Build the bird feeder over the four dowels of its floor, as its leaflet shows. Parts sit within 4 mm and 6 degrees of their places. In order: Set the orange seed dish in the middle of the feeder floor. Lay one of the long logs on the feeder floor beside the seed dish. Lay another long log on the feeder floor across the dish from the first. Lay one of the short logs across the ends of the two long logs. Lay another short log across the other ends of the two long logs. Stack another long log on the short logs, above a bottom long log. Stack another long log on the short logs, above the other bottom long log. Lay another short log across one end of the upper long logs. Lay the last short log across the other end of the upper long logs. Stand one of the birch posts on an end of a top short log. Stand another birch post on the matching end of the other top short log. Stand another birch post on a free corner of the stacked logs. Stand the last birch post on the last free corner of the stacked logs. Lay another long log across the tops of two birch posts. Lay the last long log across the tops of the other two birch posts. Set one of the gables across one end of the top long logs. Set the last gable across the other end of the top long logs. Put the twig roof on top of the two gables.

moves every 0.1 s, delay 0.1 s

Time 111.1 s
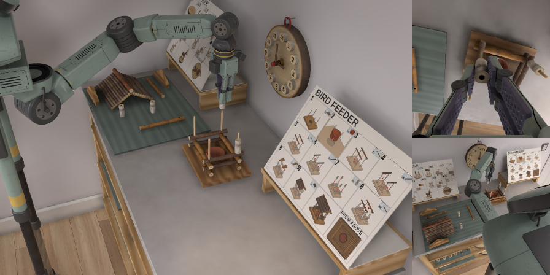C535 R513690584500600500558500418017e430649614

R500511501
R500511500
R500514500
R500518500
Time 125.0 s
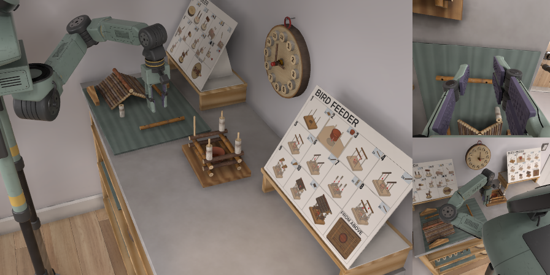C535 R456703593501600500412501453035e388660646

R463519541
R465519540500502501500e443508504
R464519540500503501500e442503498
R463518540500503500500e442511496
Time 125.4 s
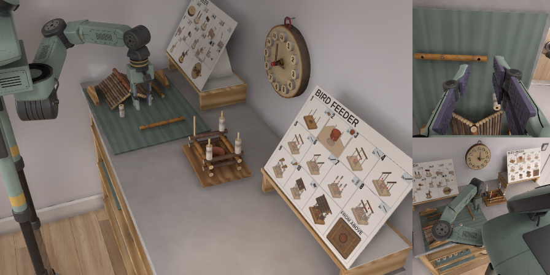C535 R440711610500600500410500456035e363664650

R464519540500503500500e446521495
R464519540501503501500
R467517536501502501500
R473513530501502500500
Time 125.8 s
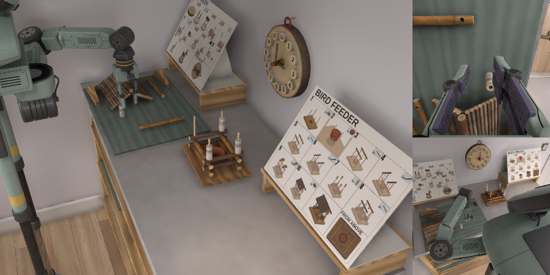C535 R425719627500600500408500460035e340671647

R479511523
R487507515500501501500
R494503508
hold
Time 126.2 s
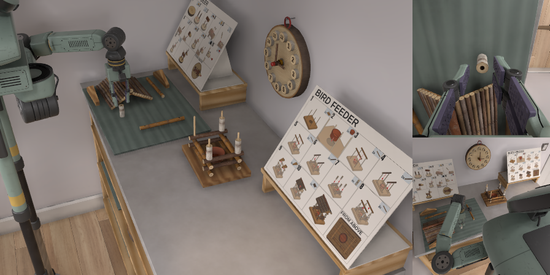C535 R417723635500600500408500462035e328676644

hold
R500500499
hold
hold
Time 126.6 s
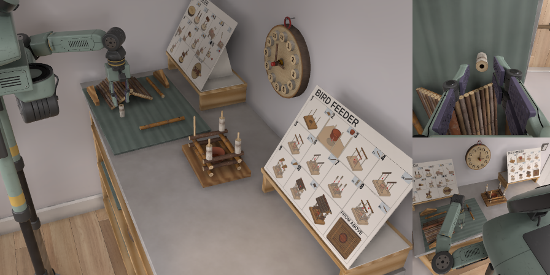C535 R417723635500600500408500462035e328676644

hold
R500501499
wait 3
R500505500
R500511500
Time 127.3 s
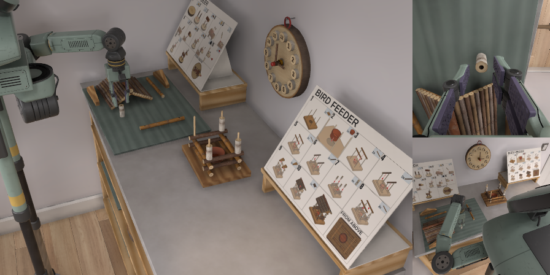C535 R417723635500600500408500462035e328676644

R500516500
R500517500
R499514500
R500509501
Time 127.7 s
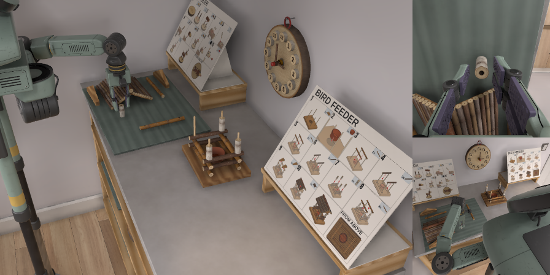C535 R417729635500600500408500462035e328679644

R500504500
hold
hold
R500500500500500500476
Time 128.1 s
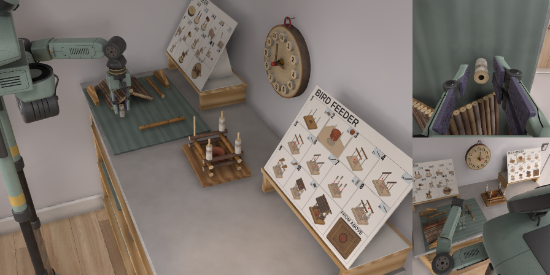C535 R417731635500600500408500462035e328680644

hold
hold
hold
hold
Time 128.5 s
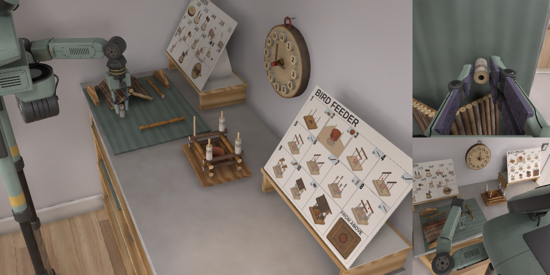C535 R417731635500600500408500462020e328680644

hold
hold
R500500500500500500492
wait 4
R501492500
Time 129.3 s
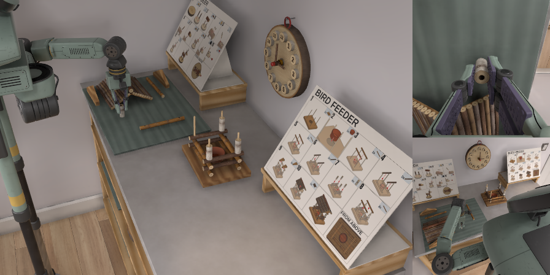C535 R417732635500600500408500462017e328680644

R503482498500501500500
R510470491500505500500
R520464484500509500500e523469506
R530467476500513500500e534462507
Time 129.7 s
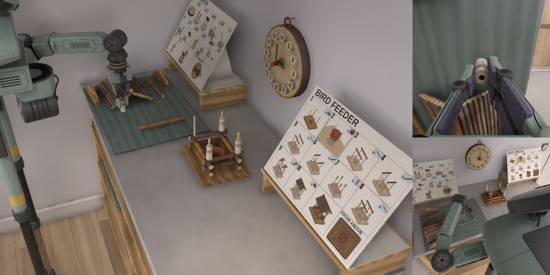C535 R420722633500600500406500466017e330677645

R537473469500516500500e543470509
R540477466500517500500e551478509
R541478466500517499500
R541478466499517499500
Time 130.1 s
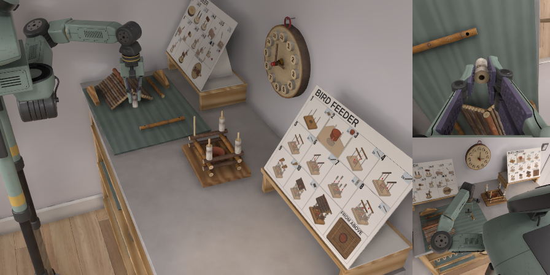C535 R435711620500600501401500488017e348664648

R541478466499518500500
R541478467500518500500
R541478466500517499500
R541478466500517499500
